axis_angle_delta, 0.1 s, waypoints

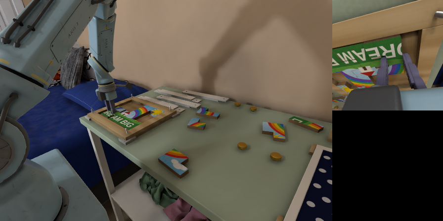R 432 307 33, 0 0 -100, -1 100 0, 28. Base. Camera 119 -381 341, 60 67 -42, 71 -70 -10

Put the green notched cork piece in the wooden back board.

position: 0.0 0.0 0.0; rotation: 0.43 -0.18 -0.89 0.4; gripper: 2.6
base: 0.0 0.0 0.0
